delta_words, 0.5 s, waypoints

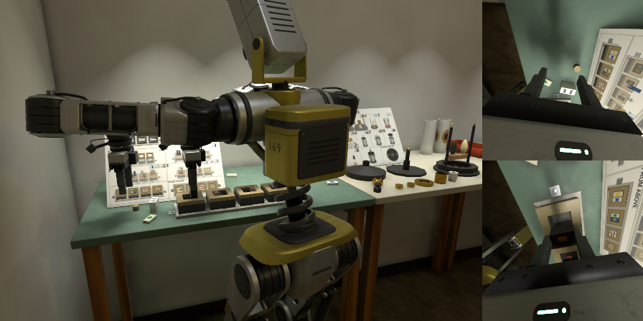R -166 334 958, 0 100 0, -27 0 96, 44. L -373 327 922, 0 100 0, -6 0 100, 59. Base. Camera 429, 0 26 97, 100 2 0

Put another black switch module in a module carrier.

R down 13 close 11 B500500500
